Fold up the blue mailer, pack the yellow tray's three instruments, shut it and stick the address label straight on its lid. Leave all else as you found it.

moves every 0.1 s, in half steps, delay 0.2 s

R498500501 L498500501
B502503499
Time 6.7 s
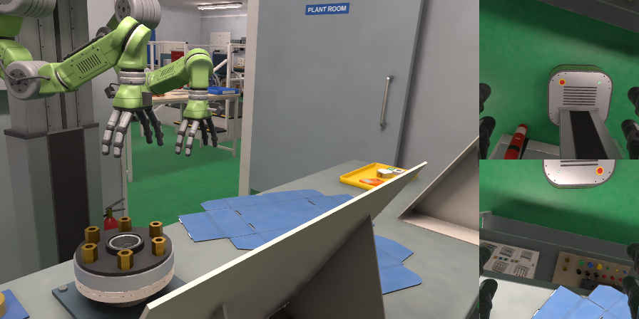C517 R434564477500600500547500588126t518426647i518574647m482574647r482426647e365529496 L466579541500600500453500412126t518574647i518426647m482426647r482574647e406534586

B506510495
R501498502 B513520489
B519530483
B525538479
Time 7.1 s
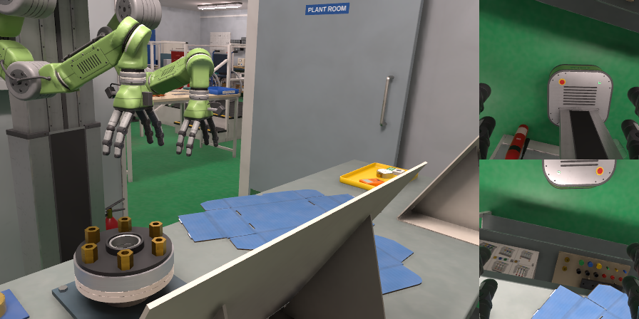C517 R435564477500600500548500588126t518426647i518574647m482574647r482426647e366529497 L467579541500600500452500412126t518574647i518426647m482426647r482574647e408534587

B530546475
B534552472
B537556469
B538557468
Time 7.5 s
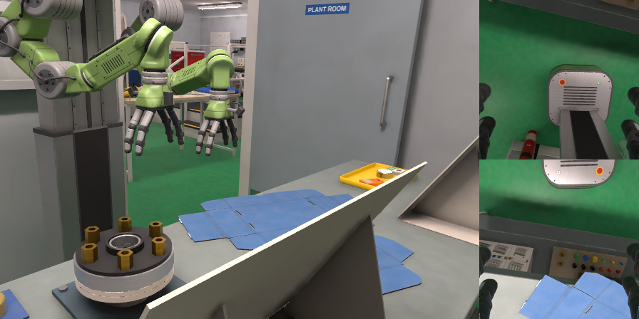C517 R449564483500600500554500584126t518426647i518574647m482574647r482426647e379529505 L485579544500600500446500416126t518574647i518426647m482426647r482574647e425534593

B538557468
B537556469
B535552471
B531547474
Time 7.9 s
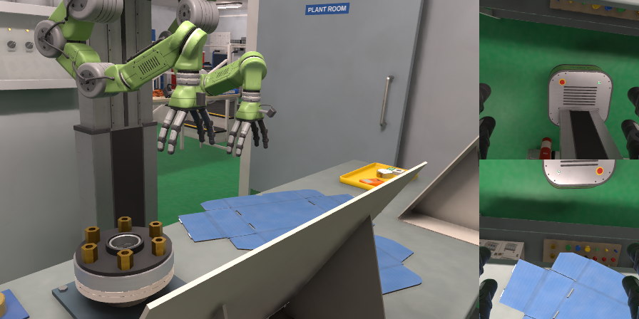C517 R468564489500600500561500579126t518426647i518574647m482574647r482426647e400529517 L509579547500600500439500421126t518574647i518426647m482426647r482574647e454534600

B526540478
L493496498 B521532483
B515523488
B508513493
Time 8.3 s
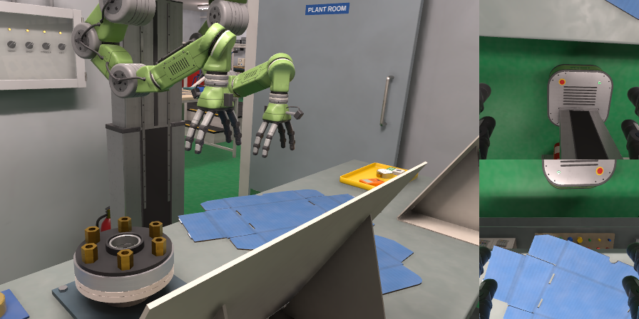C517 R484564493499600500567500575126t518426647i518574647m482574647r482426647e418529526 L529579547499600500433500425126t518574647i518426647m482426647r482574647e479534605

hold
hold
hold
hold
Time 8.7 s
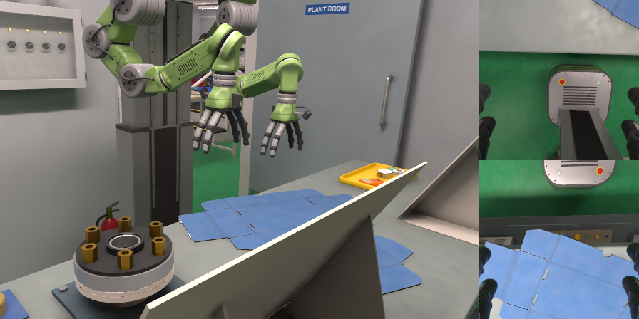C517 R487564493500600500568500573126t518426647i518574647m482574647r482426647e424529529 L534579547500600500432500427126t518574647i518426647m482426647r482574647e487534606

hold
hold
hold
hold
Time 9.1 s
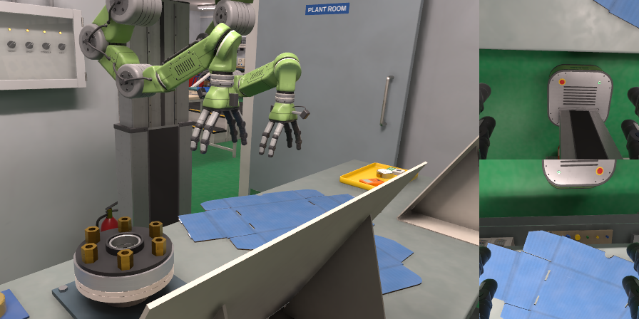C517 R486564493500600500568500573126t518426647i518574647m482574647r482426647e424529529 L533579547500600500432500426126t518574647i518426647m482426647r482574647e487534606

hold
hold
R498504501 L498504501
R500516500e500518500 L500518500e500518500
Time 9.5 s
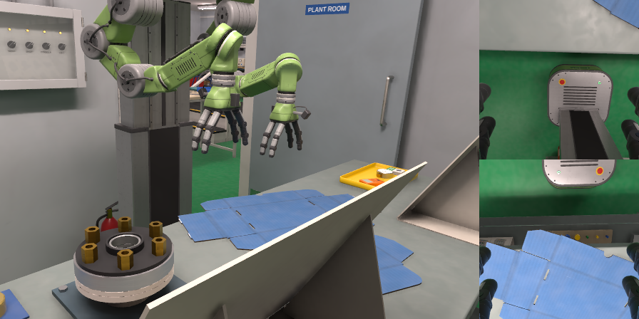C517 R487564493500600500568500573126t518426647i518574647m482574647r482426647e424529529 L533579547500600500432500426126t518574647i518426647m482426647r482574647e487534606

R501532502e500532500 L501532502e500532500
R499540503e498540501 L501538502e500540500
R499534503e500534500 L498532501e500536500
R498518501e500520500 L498520501e500522500
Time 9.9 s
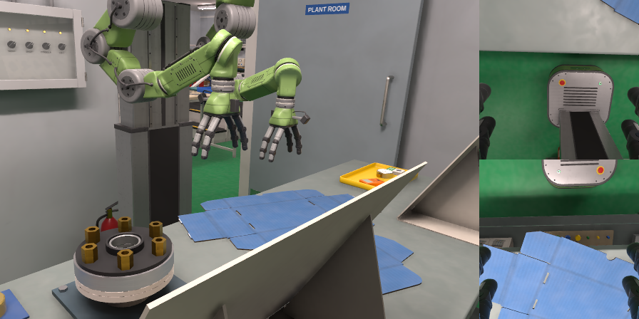C517 R487569493500600500568500573126t518426647i518574647m482574647r482426647e424532528 L533584547500600500432500427126t518574647i518426647m482426647r482574647e487537606

L498506501
hold
hold
hold
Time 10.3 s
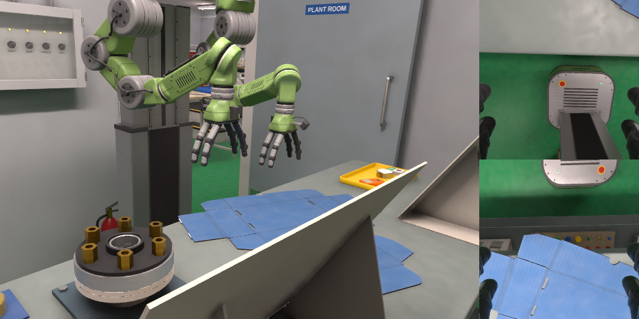C517 R487572493500600500568500573126t518426647i518574647m482574647r482426647e424537529 L533587547500600500432500426126t518574647i518426647m482426647r482574647e487542606

R501500502498496501500t500501500i500499500m500499500r500501500 L500498494t500498500i500501500m500501500r500498500
R505502502498490501500t500505502i500492503m500492503r500508503 L503496484499502498500t500494502i500508503m500508503r500492503
R508502504496488501500t500502500i500498500m500498500r500502500 L504494477497504499500t500498500i500502500m500502500r500498500
R508502504496486500500t500503501i500495502m500495502r500505502 L505494474497504499500t500496499i500504499m500504499r500496499
R510500505496482500500t500512503i500482504m500482504r500518504 L506492466497506499500t500498499
